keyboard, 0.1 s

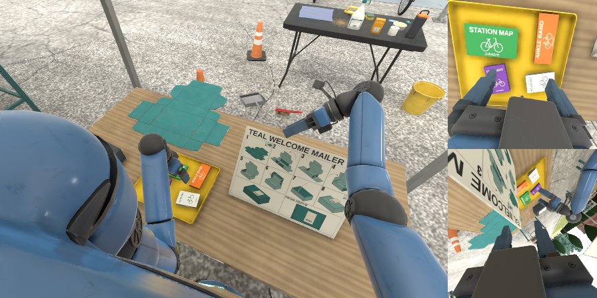R 211 510 484, -75 66 5, -47 -48 -74, 44. L -187 715 450, 11 98 18, 87 -1 -49, 94. Base. Head 32 51. Camera 1627, 0 78 62, 100 0 0

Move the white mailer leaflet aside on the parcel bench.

B 8 -24 0.8
